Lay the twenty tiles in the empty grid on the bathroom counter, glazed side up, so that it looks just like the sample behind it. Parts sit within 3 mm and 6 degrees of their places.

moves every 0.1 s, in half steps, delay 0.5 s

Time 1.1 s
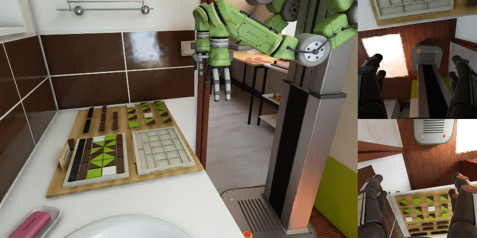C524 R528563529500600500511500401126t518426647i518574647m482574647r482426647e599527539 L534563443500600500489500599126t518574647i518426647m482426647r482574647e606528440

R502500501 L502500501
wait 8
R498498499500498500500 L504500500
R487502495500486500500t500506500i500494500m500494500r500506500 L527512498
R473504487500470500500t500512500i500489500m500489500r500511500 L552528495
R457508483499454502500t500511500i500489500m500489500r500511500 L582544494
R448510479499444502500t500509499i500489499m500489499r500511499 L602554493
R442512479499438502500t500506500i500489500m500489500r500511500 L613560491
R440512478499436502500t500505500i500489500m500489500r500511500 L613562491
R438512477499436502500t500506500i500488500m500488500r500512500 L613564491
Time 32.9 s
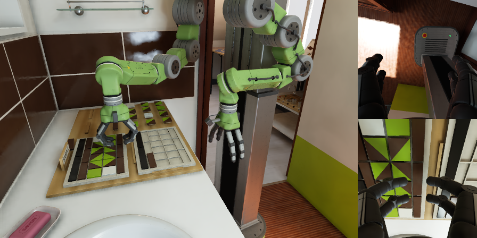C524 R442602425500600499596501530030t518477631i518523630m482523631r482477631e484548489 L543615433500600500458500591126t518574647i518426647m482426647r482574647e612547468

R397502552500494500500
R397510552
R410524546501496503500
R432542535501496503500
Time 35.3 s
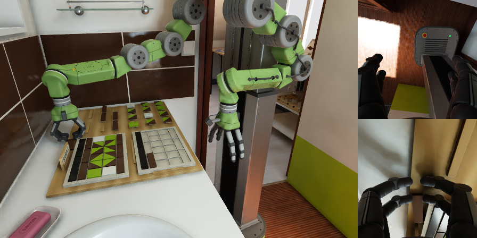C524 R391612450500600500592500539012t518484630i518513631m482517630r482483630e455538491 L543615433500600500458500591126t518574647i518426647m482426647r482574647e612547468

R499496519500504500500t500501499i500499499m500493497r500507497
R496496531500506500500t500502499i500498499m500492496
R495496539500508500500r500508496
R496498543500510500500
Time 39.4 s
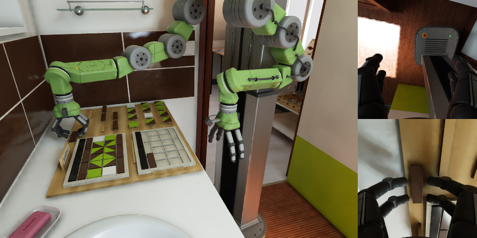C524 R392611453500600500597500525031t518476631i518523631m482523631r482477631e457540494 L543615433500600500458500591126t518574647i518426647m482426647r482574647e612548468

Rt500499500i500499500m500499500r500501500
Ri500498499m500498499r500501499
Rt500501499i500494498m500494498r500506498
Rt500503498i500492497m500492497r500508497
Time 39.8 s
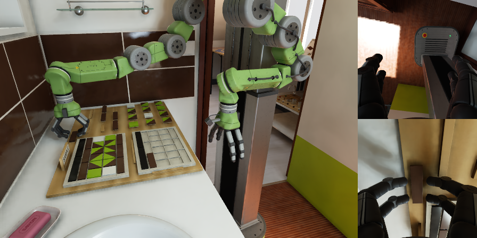C524 R392611453500600500597500524025t518480631i518521631m482521631r482479631e457540493 L543615433500600500458500591126t518574647i518426647m482426647r482574647e612548468

Rt500502499i500495498m500494498r500506498
Ri500495498r500507498
R502498501t500502499m500494497r500508497
R502488501i500494497m500493496
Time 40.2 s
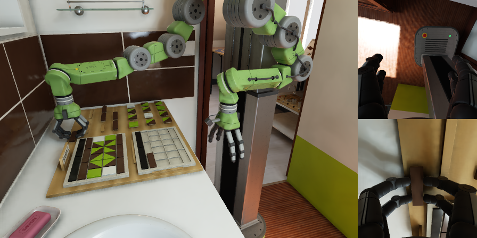C524 R392612453500600500597500524019t518481631i518517630m482517630r482483630e457540494 L543615433500600500458500591126t518574647i518426647m482426647r482574647e612548468

R502478501
R502480501
Rm500493497r500509496
R502496501t500503498
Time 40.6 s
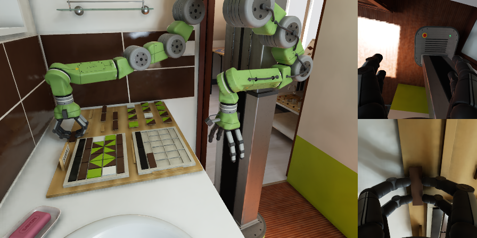C524 R392612453500600500597500524017t518482630i518515630m482516630r482483630e457540494 L543615433500600500458500591126t518574647i518426647m482426647r482574647e612548468

hold
hold
hold
R524480494499500502500
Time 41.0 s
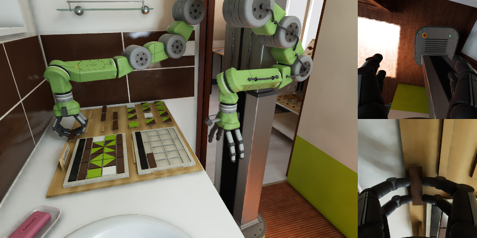C524 R392609453500600500597500524017t518482630i518515630m482515630r482483631e457540494 L543615433500600500458500591126t518574647i518426647m482426647r482574647e612548468

R550464488
R580464478499500504500
R600474471
R612488467499500502500
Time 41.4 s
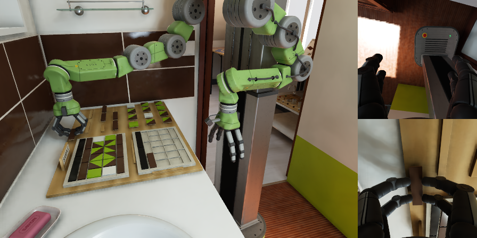C524 R392609453500600500597500524017t518482630i518515630m482515630r482483631e457540494 L543615433500600500458500591126t518574647i518426647m482426647r482574647e612548468

R612496467499500502500
R612500467499500502500
R612500467499498502500
R612500467499498502500
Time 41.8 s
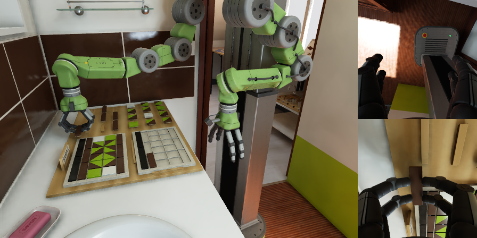C524 R406603449498600499597502524017t518482630i518515630m482515630r482483631e469545495 L543615433500600500458500591126t518574647i518426647m482426647r482574647e612548468

R610500467497500501500e557512514 Le500502500
R612500467497500501500e553510513
R612502467497500501500e549512511
R610506467499500502500e544514509
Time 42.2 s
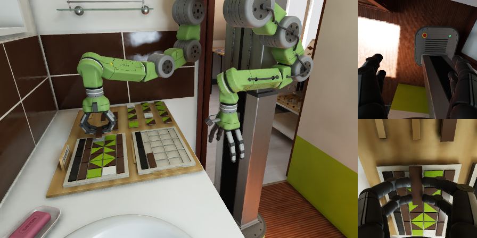C524 R426602442495600498597505524017t518482630i518515630m482515630r482483631e481550497 L543615433500600500458500591126t518574647i518426647m482426647r482574647e612548468

R605512469499500502500e538514507
R585520476e530514506
R559528483498498499500
R530520490
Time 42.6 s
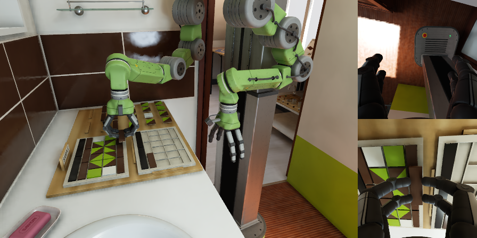C524 R452602434493600496597508525017t518482630i518515630m482515630r482483631e496554501 L543615433500600500458500591126t518574647i518426647m482426647r482574647e612548468

R510508497498500499500
hold
hold
Re500502500 Le501490498
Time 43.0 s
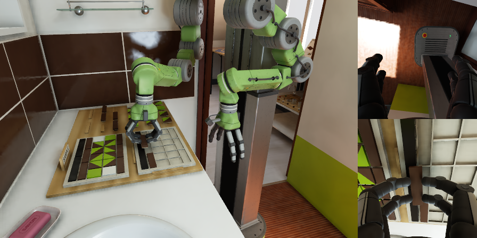C524 R470606428491600496596509525017t518482630i518515630m482515630r482483631e502557502 L544615433500600500458500591126t518574647i518426647m482426647r482574647e612549468

hold
R499502502t500502499i500495498r500510495
R501510503499502502500
R501510503
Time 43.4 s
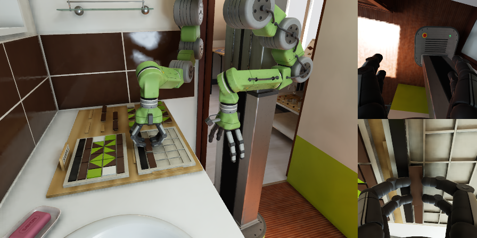C524 R472608428491600495596509525017t518482630i518515630m482515630r482483631e503557502 L543615433500600500458500591126t518574647i518426647m482426647r482574647e612549468

R502510505497502501500
R500506504501500496500
R499504502508500486500
R498500499509500484500
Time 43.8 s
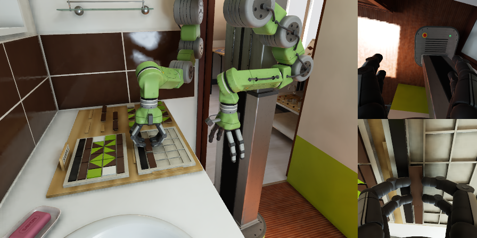C524 R472608428491599495597510524017t518482630i518515630m482515630r482483631e503558502 L544615433500600500458500591126t518574647i518426647m482426647r482574647e612547468

hold
R500498500501500498500
hold
hold
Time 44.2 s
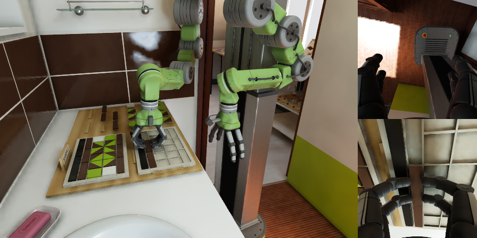C524 R472610428495600497597506524017t518482630i518515630m482515630r482483631e502558501 L544615433500600500458500591126t518574647i518426647m482426647r482574647e612547468

hold
R499500502
R499502502r500510494
R497502501
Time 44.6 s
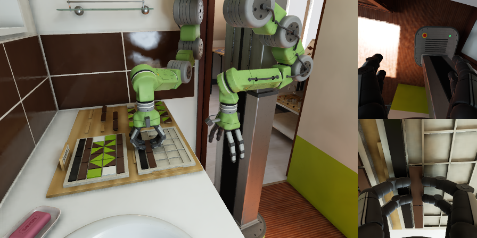C524 R472610428499600499597502524017t518482630i518515630m482515631r482483631e501557500 L544615433500600500458500591126t518574647i518426647m482426647r482574647e612547468

hold
hold
Ri500496498m500495497r500507496
Rt500501500i500498499m500498499r500503499
Rt500499500i500501500m500501500r500499500
